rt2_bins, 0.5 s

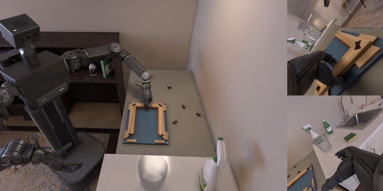R 544 -183 234, 16 88 -44, 92 -29 -25, 81, tips 13 -10 103, 18 89 104, 3 90 105, -11 90 102, -24 88 86. L 515 408 18, 23 -7 -97, -50 85 -18, 36, tips 12 -17 104, 20 -65 105, 5 -65 105, -9 -36 47, -18 -35 43. Base. Camera 988 -322 881, -42 62 -66, 83 56 -1

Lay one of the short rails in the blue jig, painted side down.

0 128 128 128 128 128 128 0 128 128 128 128 128 128 128 128 128 128 128 128 128 128 128 128 128 134 128 128 128 114 128 133 128 128 124 128 128 124 128 128 128 130 128 129 130 128 128 128
